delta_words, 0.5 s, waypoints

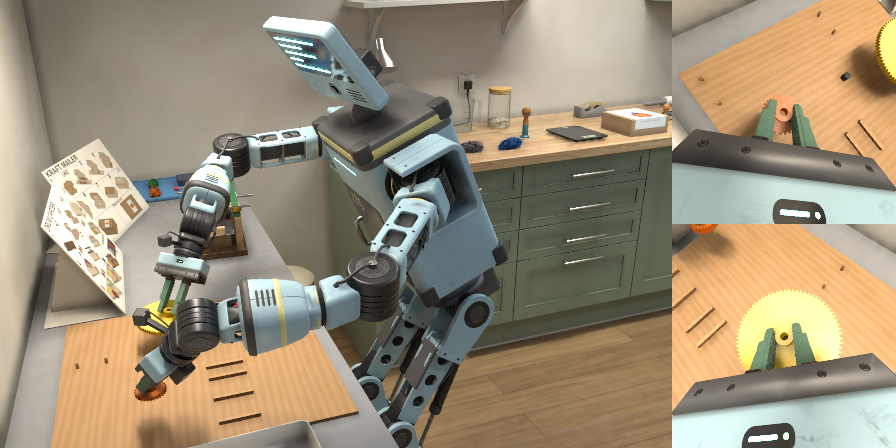R -401 702 1329, -27 74 -62, -95 -8 31, 23. L -370 702 1045, -58 74 34, 50 0 86, 21. Base. Camera 1620, -1 36 93, 100 4 0

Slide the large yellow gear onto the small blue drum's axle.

R right 96 up 121 near 10 tipaway 1 ccw 30 tipleft 16 close 23 L up 153 away 1 tipaway 0 close 21 B500500500
